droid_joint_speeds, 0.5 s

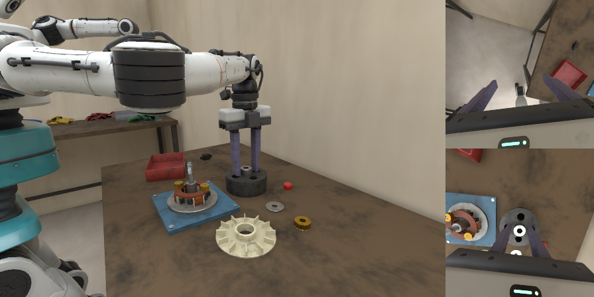R joints 67 73 -64 89 84 -93 -50, 449 -480 58, 1 1 -100, 90 -44 0, 46. L joints 125 16 -113 76 125 -87 53, 500 80 240, 0 0 -100, 0 -100 0, 128. Torso joints 350. Base. Camera -35 -801 292, 74 61 -29, 63 -78 -5

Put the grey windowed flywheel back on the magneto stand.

[0.00, 0.00, 0.00, 0.00, 0.00, 0.00, 0.00, 0.83, 0.00, 0.00, 0.00, 0.00, 0.00, 0.00, 0.00, 0.00, 0.000, 0.000, 0.000, 0.000]
